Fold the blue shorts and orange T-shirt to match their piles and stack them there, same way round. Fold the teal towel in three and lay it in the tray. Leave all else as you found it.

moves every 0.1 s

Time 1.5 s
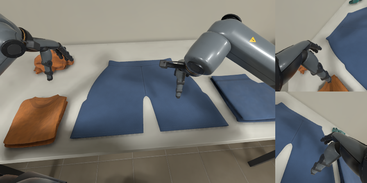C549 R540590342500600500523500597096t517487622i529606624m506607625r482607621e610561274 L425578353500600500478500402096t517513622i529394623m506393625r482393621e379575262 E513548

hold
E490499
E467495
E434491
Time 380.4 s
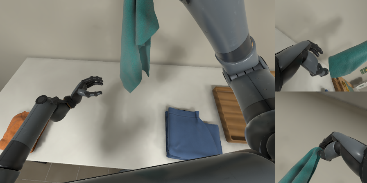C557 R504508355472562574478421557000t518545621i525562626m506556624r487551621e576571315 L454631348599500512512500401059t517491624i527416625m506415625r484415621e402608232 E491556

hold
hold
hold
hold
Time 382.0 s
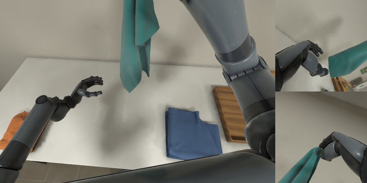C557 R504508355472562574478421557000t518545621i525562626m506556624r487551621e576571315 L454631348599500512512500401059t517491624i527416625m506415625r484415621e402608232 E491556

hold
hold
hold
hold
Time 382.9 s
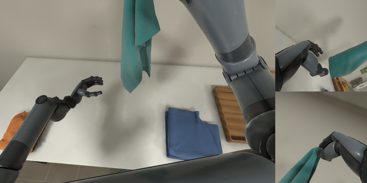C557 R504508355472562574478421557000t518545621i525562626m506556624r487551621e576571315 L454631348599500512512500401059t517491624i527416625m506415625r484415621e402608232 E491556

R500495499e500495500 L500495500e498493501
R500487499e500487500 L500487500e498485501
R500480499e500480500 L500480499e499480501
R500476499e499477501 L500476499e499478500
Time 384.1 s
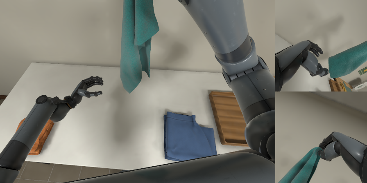C557 R504508355472562574478421558000t518545621i525562626m506556624r487551621e576571315 L454631348599500512512500401059t517491624i527416625m506415625r484415621e401607232 E491556

hold
hold
R500499500500498500500 L501501499500500498500
R499498501500495500500 L502502499501499497500
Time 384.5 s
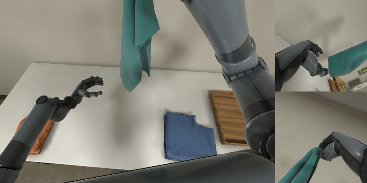C557 R504508355470562573476421557000t518545621i525562626m506556624r487551621e576571315 L454631347599498512512500401059t517491624i527416625m506415625r484415621e401608232 E491556

R498498501500494501500 L503502498501499497500
R497498501500494501500 L504502498501499496500
R497498501501494500500 L504503498501498496500
R497498501500494500500 L504503498501498496500
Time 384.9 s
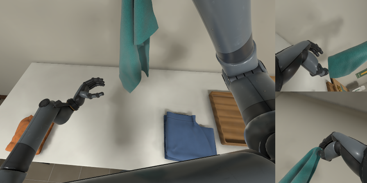C557 R502507356463561570472421554000t519545621i525562626m506556624r487551621e576573314 L456632347599493515515501401059t517491624i527416625m506415625r484415621e405610231 E491556

R498498501500494501500 L503502498501499496500
R498497501500494501500 L503502498501499496500
R497498502500493500500 L503503499501498496500
R497498502501493500500 L504503498501498496500
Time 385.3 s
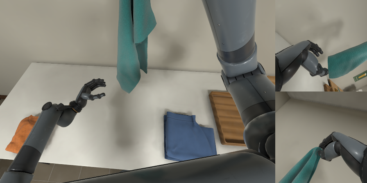C557 R501506357456561566467421551000t519545621i525562626m506556624r487551621e576574314 L458633346598486517517502401059t517491624i527416625m506415625r484415621e410613230 E491556

R497498501501493500500 L504503498501499496500
R497497501500493501500 L504503498501499496500
R497497502500493501500 L504503498502498496500
R496498502500493500500 L504503498502498495500
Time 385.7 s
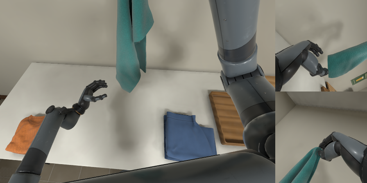C557 R499505357449561561462421547000t519545621i525562626m506556624r487551621e575575313 L459634345596480518519503402059t517491624i527416625m506415625r484415621e414615229 E491556

R496498501500493500500 L505503498501499495500
R497498501500492500500 L504503498501499495500
R497498502500492500500 L504503498501498496500
R497497502500492501500 L504504498501498496500
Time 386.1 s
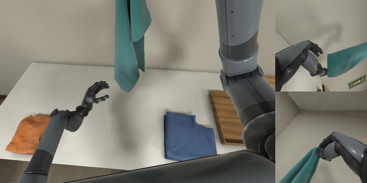C557 R497504358443561555456421542000t519545621i525562626m506556624r487551621e575575313 L461635345594473520522503402059t517491624i527416625m506415625r484415621e419617229 E491556

R496497501500492501500 L504504498501498495500
R496497502500493500500 L505503498502498495500
R496497502501493500500 L505503497502498495500
R497498502500492501500 L504504498501498495500
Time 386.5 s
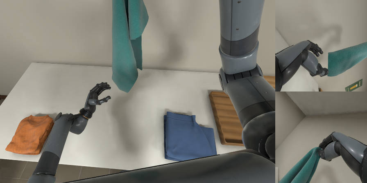C557 R495503359437560549453420538000t519545621i525562626m506556624r487551621e574575314 L463636344591466522524503403059t517491624i527416625m506415625r484415621e425619229 E491556

R497498502500492501500 L505504498501499495500
R496497502500492500500 L505503498501499495500
R496498502500492500500 L504503498501498495500
R496497502500492500500 L504503498502498495500
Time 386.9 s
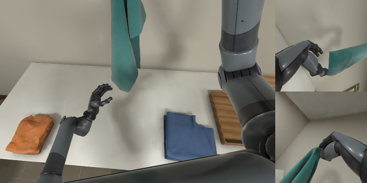C557 R493503359431560541449420532000t519545621i525562626m506556624r487551621e573574314 L465638343588459523527502404059t517491624i527416625m506415625r484415621e430620229 E491556

R496497502500492501500 L505504498502498495500
R496497501500492501500 L505503498501498495500
R497498502500492500500 L505503498501498496500
R497498502501492500500 L504504498501499496500
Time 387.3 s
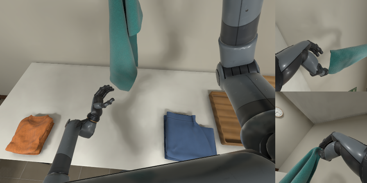C557 R492502360427560532446420525000t519545621i525562626m506556624r487551621e571573316 L467639342584452525530503405059t517491624i527416625m506415625r484415621e435621230 E491556

R496497502501493500500 L504503498502499495500
R495497502500493500500 L505503498502498495500
R496498502500493500500 L505503498501498495500
R497498502500493501500 L504503498501498496500
